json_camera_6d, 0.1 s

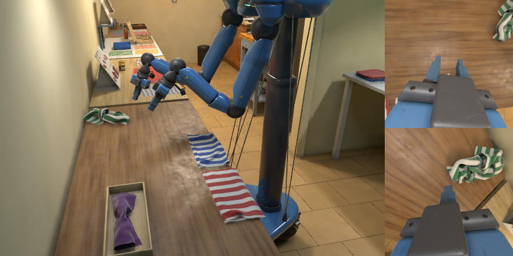R -315 -168 1776, -35 87 34, -88 -43 20, 0. L -187 -103 1495, -55 76 36, 1 -42 91, 40. Base. Camera 1540, -2 -91 -42
{"right": {"position": [-0.315, -0.168, 1.776], "rotation": [-0.324, 0.223, -0.919, -0.877, -0.435, 0.204], "gripper": 0.000}, "left": {"position": [-0.187, -0.103, 1.495], "rotation": [-0.838, -0.497, -0.225, 0.006, -0.422, 0.906], "gripper": 0.040}, "base": [0.000, 0.000, 0.000]}

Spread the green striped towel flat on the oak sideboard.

{"right": {"position": [-0.320, -0.158, 1.777], "rotation": [-0.192, 0.307, -0.932, -0.922, -0.382, 0.064], "gripper": 0.000}, "left": {"position": [-0.186, -0.101, 1.495], "rotation": [-0.831, -0.512, -0.218, 0.024, -0.423, 0.906], "gripper": 0.040}, "base": [0.000, 0.000, 0.000]}
